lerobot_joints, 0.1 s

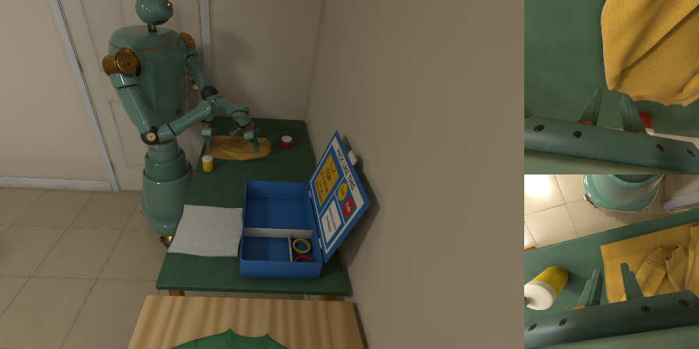R joints 24 9 -45 107 145 147 -27, 354 -55 829, -3 4 -100, -34 94 5, 30. L joints 45 -18 -24 51 133 96 20, 595 31 831, 37 18 -91, -34 94 5, 30. Torso joints 358. Base. Camera 1024 -1179 1597, -25 77 -59, 94 35 5
{"right_j1.pos": 24.4, "right_j2.pos": 9.1, "right_j3.pos": -44.6, "right_j4.pos": 107.2, "right_j5.pos": 144.9, "right_j6.pos": 146.7, "right_j7.pos": -27.1, "right_grip.pos": 27, "left_j1.pos": 45.5, "left_j2.pos": -18.0, "left_j3.pos": -23.8, "left_j4.pos": 51.4, "left_j5.pos": 132.6, "left_j6.pos": 96.3, "left_j7.pos": 20.5, "left_grip.pos": 28, "t1.pos": 358.1, "forward.pos": 0.0, "left.pos": 0.0, "turn_left.pos": 0.0}

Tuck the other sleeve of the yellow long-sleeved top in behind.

{"right_j1.pos": 24.1, "right_j2.pos": 9.1, "right_j3.pos": -44.4, "right_j4.pos": 107.2, "right_j5.pos": 144.9, "right_j6.pos": 146.3, "right_j7.pos": -27.2, "right_grip.pos": 27, "left_j1.pos": 45.5, "left_j2.pos": -18.1, "left_j3.pos": -23.7, "left_j4.pos": 51.0, "left_j5.pos": 132.6, "left_j6.pos": 95.8, "left_j7.pos": 20.8, "left_grip.pos": 28, "t1.pos": 358.1, "forward.pos": 0.0, "left.pos": 0.0, "turn_left.pos": 0.0}
